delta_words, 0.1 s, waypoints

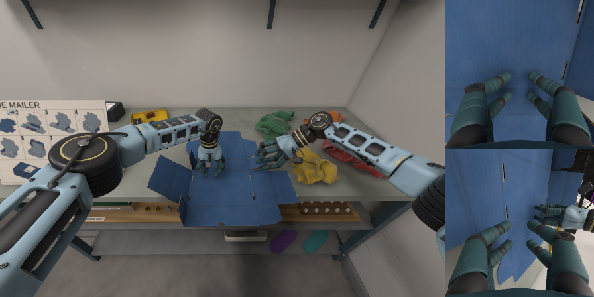R 142 431 436, -74 67 0, -67 -74 -1, 24, tips 19 -20 131, 19 20 131, -19 19 131, -19 -20 131. L -45 491 442, 0 100 0, -100 0 -1, 24, tips 18 20 131, 19 -20 131, -19 -20 131, -19 20 131. Base. Camera 1329, 0 65 76, 100 0 0

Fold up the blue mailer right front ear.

R right 25 down 6 near 58 tipaway 0 open 1t500499500i500501500m500500500r500500500 L left 1 down 6 tipaway 0 open 4t499501501i500497501m500500500r500500501 B500500500
